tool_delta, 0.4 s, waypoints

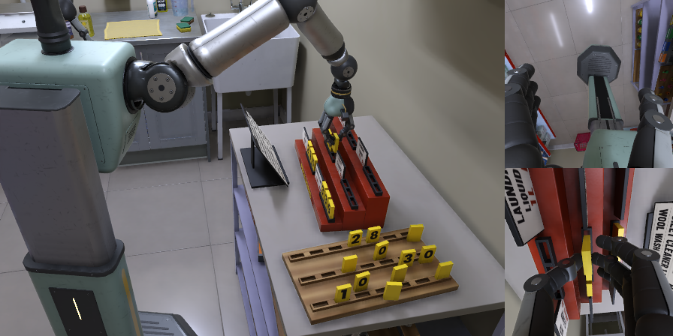R 264 726 1211, 0 100 -1, -99 0 -11, 6, tips 0 -14 144, 23 18 147, 0 9 146, -23 18 147. L -554 457 1290, 0 100 0, 100 0 -9, 126, tips 0 76 145, 23 -74 147, 0 -74 147, -23 -74 147. Base. Camera 890, 0 57 82, 100 0 0

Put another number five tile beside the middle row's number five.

R499500515500500503494t500504499i500501500m500492497r500501500 L499500500500500500500 B500500500
